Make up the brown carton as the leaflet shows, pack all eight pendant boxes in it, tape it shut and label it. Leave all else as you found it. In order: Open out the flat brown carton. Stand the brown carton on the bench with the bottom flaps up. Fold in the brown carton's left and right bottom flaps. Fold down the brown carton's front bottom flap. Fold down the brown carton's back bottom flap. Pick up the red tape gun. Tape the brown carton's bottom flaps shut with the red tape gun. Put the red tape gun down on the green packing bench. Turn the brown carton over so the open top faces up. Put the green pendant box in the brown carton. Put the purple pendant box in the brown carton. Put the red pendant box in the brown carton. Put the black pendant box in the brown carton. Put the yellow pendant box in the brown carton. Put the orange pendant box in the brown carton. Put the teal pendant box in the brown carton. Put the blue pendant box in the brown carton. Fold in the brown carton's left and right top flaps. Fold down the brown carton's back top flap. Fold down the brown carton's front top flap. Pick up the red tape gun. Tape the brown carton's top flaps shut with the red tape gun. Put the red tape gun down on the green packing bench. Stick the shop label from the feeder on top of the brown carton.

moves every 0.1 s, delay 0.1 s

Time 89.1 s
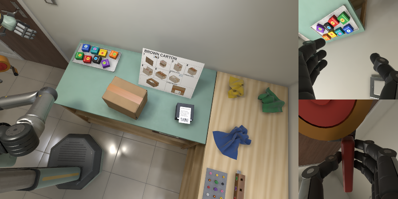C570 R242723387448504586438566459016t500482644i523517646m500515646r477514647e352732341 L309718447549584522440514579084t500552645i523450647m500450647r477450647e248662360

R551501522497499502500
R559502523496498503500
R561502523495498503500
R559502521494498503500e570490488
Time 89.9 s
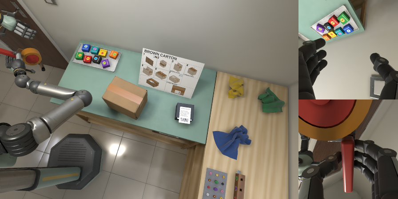C570 R290726407444513582434552446016t500482645i523517646m500515646r477514647e405727334 L309718447549584523440514579084t500552645i523450647m500450647r477450647e248662360

R560503522493498504500e545474479
R558503522493499504500e538475479
R559503522492499504500
R558502522492499504500
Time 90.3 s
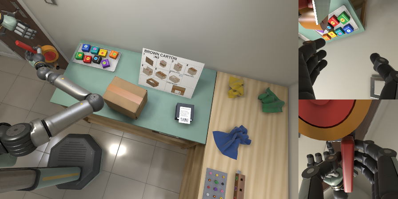C570 R317729417441518578432540439016t500482645i523517646m500515646r477514647e426717324 L309718447549584523440514579084t500552645i523450647m500450647r477450647e248662360

R558503522492499503500
R557502521493499503500
R558502522493499504500
R559502522492500505500m500480491
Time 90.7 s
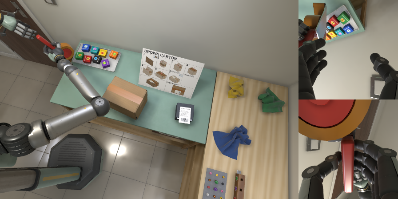C570 R343731427438524575431528434016t500482645i523517646m500515646r477514647e436708315 L309718447549584523440514579084t500552645i523450647m500450647r477450647e247662360

R558502521491500505500
R556502520491500504500e502488504
R548501517493500503500
R535499512495500502500
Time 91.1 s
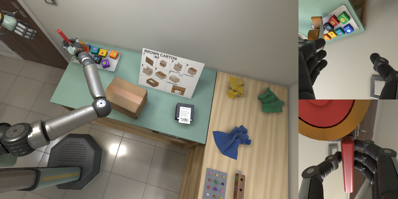C570 R369733437436528571429513431016t500482645i523517646m500515646r477514647e440703312 L310718447549584523440514579084t500552645i523450647m500450647r477450647e247662360

R518499506497500501500
R504498501
hold
R499497498
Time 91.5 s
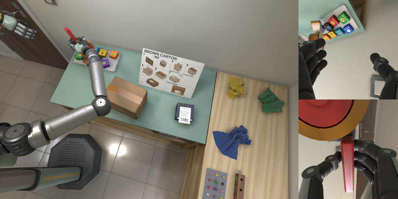C570 R376733440435530570429509430016t500482645i523516646m500515646r477514647e439702314 L309718447549584522440514579084t500552645i523450647m500450647r477450647e247662360

hold
hold
R498498498
R497497498
